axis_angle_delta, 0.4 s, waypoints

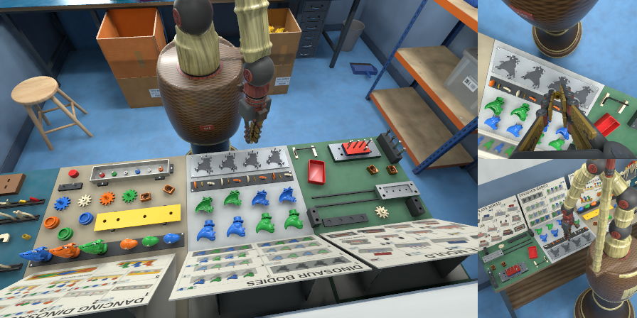R 345 159 140, 0 -2 -100, -42 91 -1, 12. Base. Camera 879 27 800, -56 9 -83, 14 99 2

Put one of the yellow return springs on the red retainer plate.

position: -0.1 15.6 -0.3; rotation: 0.63 0.13 -0.76 1.3; gripper: 0.0
base: 0.0 0.0 0.0
